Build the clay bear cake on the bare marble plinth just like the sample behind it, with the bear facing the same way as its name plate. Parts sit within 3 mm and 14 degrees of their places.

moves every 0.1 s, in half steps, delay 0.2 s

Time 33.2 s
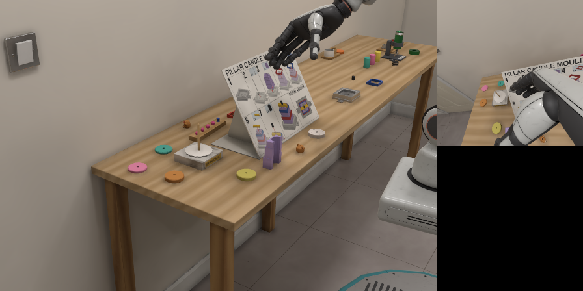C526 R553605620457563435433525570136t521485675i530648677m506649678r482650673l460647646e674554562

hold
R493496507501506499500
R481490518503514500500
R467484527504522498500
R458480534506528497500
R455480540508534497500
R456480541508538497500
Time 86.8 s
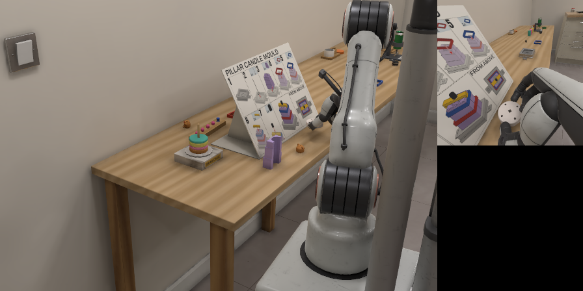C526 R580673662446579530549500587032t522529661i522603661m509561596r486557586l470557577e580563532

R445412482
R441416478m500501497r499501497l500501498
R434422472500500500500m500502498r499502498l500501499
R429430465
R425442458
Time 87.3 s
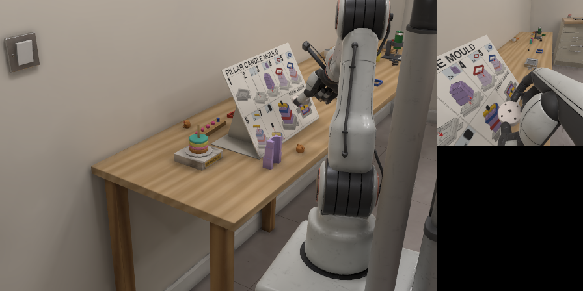C526 R568653658447579532551499586032t522529661i522603661m509562591r486558581l470558573e572555516

R421452449497500500500m500501500r500502499
R420466442
R418478438499498501500
R418490435
R416496431
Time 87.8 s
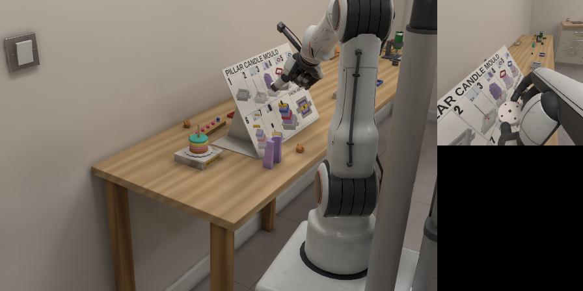C526 R546636645448579533553499585033t522529661i522603661m509564589r486561579l469559573e568552497

R416500431497496500500
R416502431
R416506431
R418512430
R421524435497502500500
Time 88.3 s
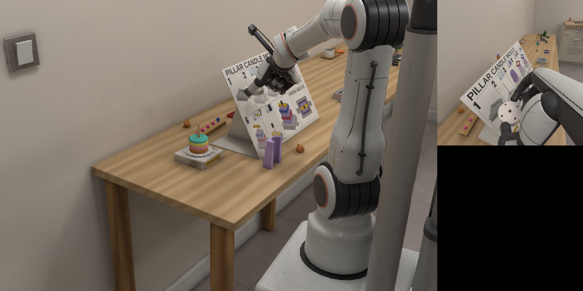C526 R525634627448579532552500586033t522529661i522603661m509564589r486561579l469559573e570552483

R425534442497506500500
R430544449499508501500
R437552456499510501500
R449550467500512500500
R464540477500510500500
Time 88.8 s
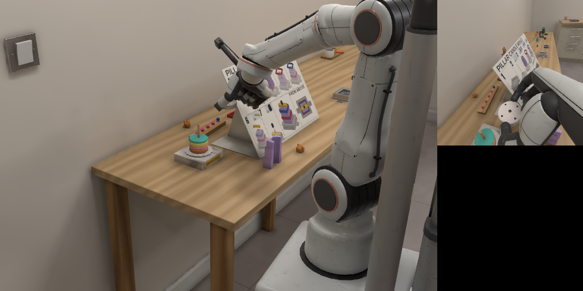C526 R506639612449579534555499583033t522529661i522603661m509564589r486561579l469559573e574552480

R480526487
R493510496497500500500
hold
hold
hold
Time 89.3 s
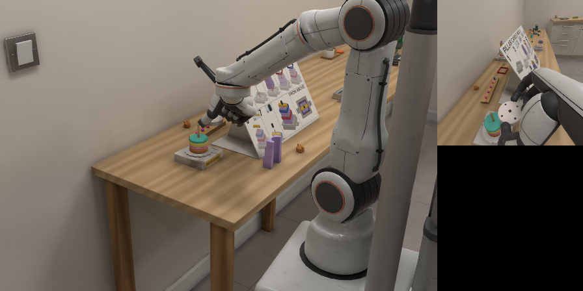C526 R496650606452579539562499578033t522529661i522603661m509564589r486561579l469559573e570552487

hold
R503500500
hold
R503500500
hold
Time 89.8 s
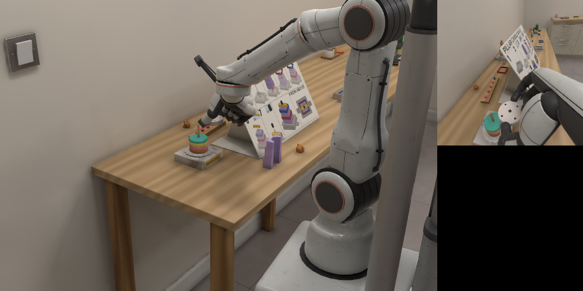C526 R496650606452579538562500579033t522529661i522603661m509564589r486561579l469559573e570552487

hold
R482502513500502500500
R463506528
R453510536500504500500
R456508536
R467508527
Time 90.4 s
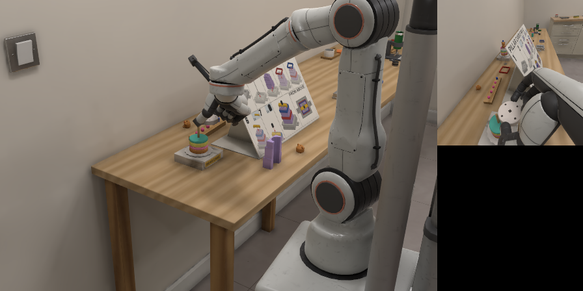C526 R491651610453579538563500578033t522529661i522603661m509564589r486561579l469559573e567551491

R479510516501502501500
R492512506
R499512501
R501514499
R501514499
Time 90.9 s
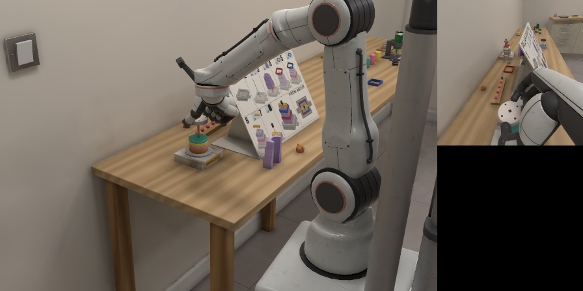C526 R484654615453579540564500577033t522529661i522603661m509564589r486561579l469559573e558553499

R501524499
R501532499
R500538500
R500536500
R501530499
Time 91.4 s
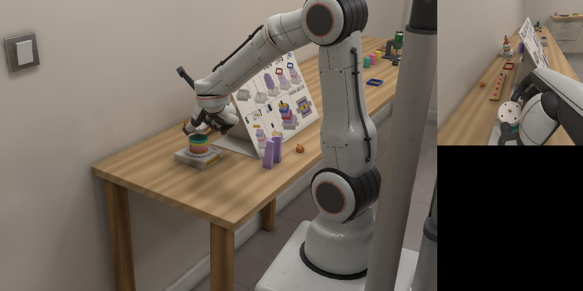C526 R484661615453579540564500577033t522529661i522603661m509564589r486561579l469559573e556553502

R503520500
R503508500
hold
hold
R501500499t501507499i501494499
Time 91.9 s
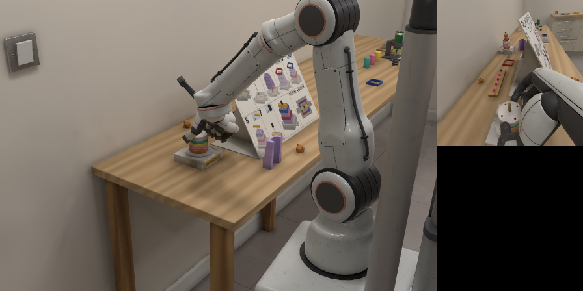C526 R484666615453579540564500577033t523529661i522602661m509564589r486561579l469559573e553554505

R503496497t500502500i500498500
R506490497t500500501i500500501
R508484494t498500502i499501503
R515470489t498499504i500502504
R521456484t497498506i499502505
R533454473t501498504i500502505m500499504r500499502l500499502
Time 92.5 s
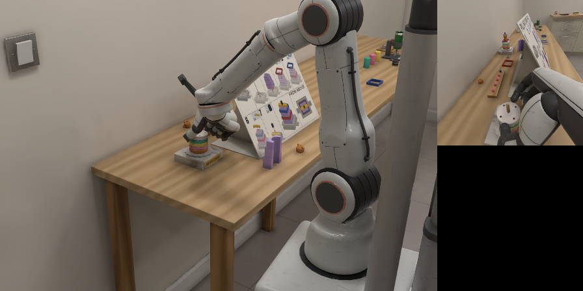C526 R485664614453579540564500577035t522528663i522604664m509564589r486561579l469559573e554554504

R541464467t501500501i500502503m500498509r500495505l500498505
R529478478t501500500m500497511r500497508l500498504
R510492493t500499500m500499510r500499505l501498507
Rm500500507r500500503l501499506
Rr500500503l501499506
